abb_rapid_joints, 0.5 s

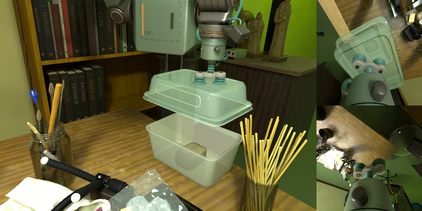R joints 147 3 19 77 13 -67 69, 615 -145 423, 6 16 -99, -92 -38 -12, 40. L joints 129 -2 -32 81 -39 -46 -140, 611 370 239, 0 0 -100, 50 -86 0, 0. Torso joints 647. Camera 1133 497 394, -83 -41 -37, -45 89 2
T_ROB_R: MoveAbsJ [147.5,3.4,19.4,76.9,12.8,-66.5,69.2], vmax, fine, tool0;
T_ROB_R: g_MoveTo 40.0;
T_ROB_L: MoveAbsJ [128.8,-2.2,-32.4,81.0,-38.9,-46.0,-139.8], vmax, fine, tool0;
T_ROB_L: g_MoveTo 0.0;
Set_torso [646.5];

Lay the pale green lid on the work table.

T_ROB_R: MoveAbsJ [147.6,3.5,19.4,77.1,12.8,-66.5,69.2], vmax, fine, tool0;
T_ROB_L: MoveAbsJ [130.6,-6.5,-27.3,85.2,-35.1,-44.3,-127.4], vmax, fine, tool0;
